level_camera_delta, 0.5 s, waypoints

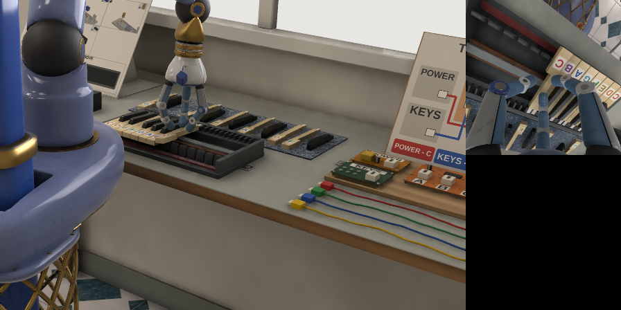R -84 543 1616, -6 99 -10, -83 0 55, 30, tips 0 -22 147, 20 12 147, -20 11 147. Base. Camera 611, 2 35 94, 100 -5 0

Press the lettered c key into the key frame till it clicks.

R499509501501500499499t500500500i500500500m500500500 B500500500
